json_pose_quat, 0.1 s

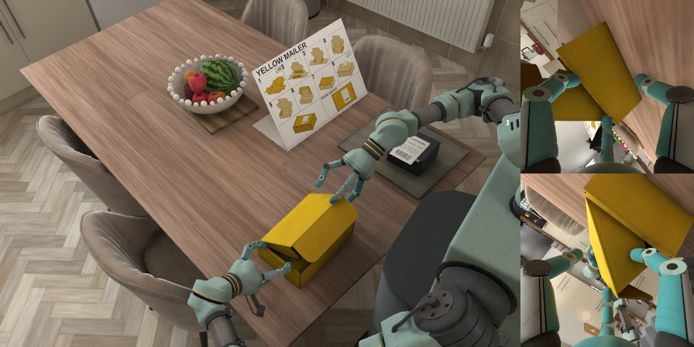R 443 -91 147, 27 80 -53, -96 23 -15, 80, tips 0 -48 147, 41 23 147, -43 26 146. L 484 140 63, -8 -86 -51, 5 51 -86, 88, tips 0 52 146, 45 -26 146, -45 -26 146. Base. Camera 59 574 1127, 46 -47 -75, -79 -61 -9
{"right": {"position": [0.443, -0.091, 0.147], "rotation": [0.416, -0.571, 0.664, 0.245], "gripper": 0.080, "thumb": [0.000, -0.048, 0.147], "index": [0.041, 0.023, 0.147], "middle": [-0.043, 0.026, 0.146]}, "left": {"position": [0.484, 0.140, 0.063], "rotation": [0.023, -0.043, -0.868, 0.495], "gripper": 0.088, "thumb": [0.000, 0.052, 0.146], "index": [0.045, -0.026, 0.146], "middle": [-0.045, -0.026, 0.146]}, "base": [0.000, 0.000, 0.000]}

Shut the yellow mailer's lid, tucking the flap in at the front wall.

{"right": {"position": [0.437, -0.091, 0.155], "rotation": [0.328, -0.608, 0.681, 0.242], "index": [0.039, 0.023, 0.147], "middle": [-0.041, 0.029, 0.146]}, "left": {"position": [0.482, 0.142, 0.045], "rotation": [0.023, -0.043, -0.877, 0.478], "gripper": 0.073, "index": [0.039, -0.001, 0.144], "middle": [-0.043, -0.007, 0.145]}}
